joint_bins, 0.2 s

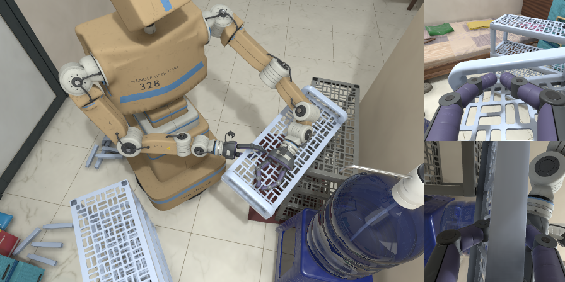R joints 36 -8 -65 69 14 -3 20, 498 183 661, 67 75 0, 0 0 100, 0, tips 0 2 140, 0 16 148. L joints 73 21 -50 41 -56 28 120, 619 89 698, 31 -91 -29, -94 -34 6, 3, tips 0 15 145, 0 -4 146. Torso joints 233. Camera 872 -267 1588, -47 29 -83, 54 84 -1

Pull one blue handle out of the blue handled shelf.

128 128 128 128 128 128 128 0 128 128 128 128 128 128 129 127 127 126 128 129 128 0 128 131 131 128 119 133 128
